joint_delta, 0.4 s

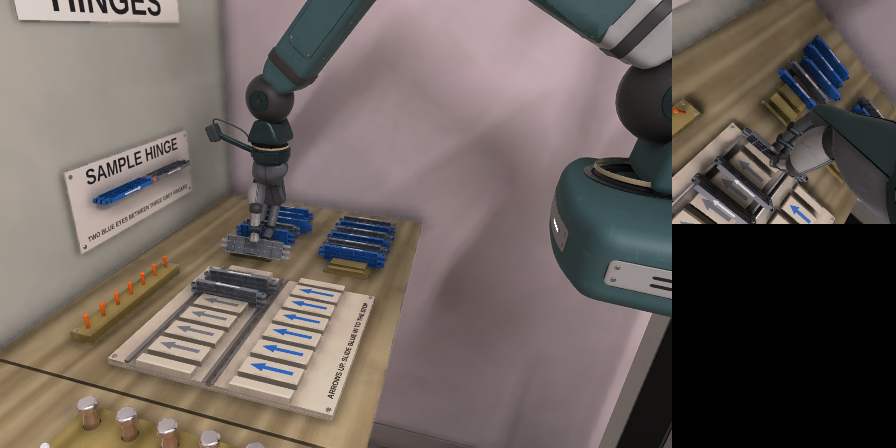R joints -2 48 93 39 82, 596 59 68, -11 59 -80, 15 -79 -60, 4, tips 15 36 125, 23 55 126, 7 55 125. Torso joints 635. Base. Camera 215 647 414, 34 -85 -41, -92 -39 4

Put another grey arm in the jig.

R498503504493530496t500506499i499497499m500497499 B500500500
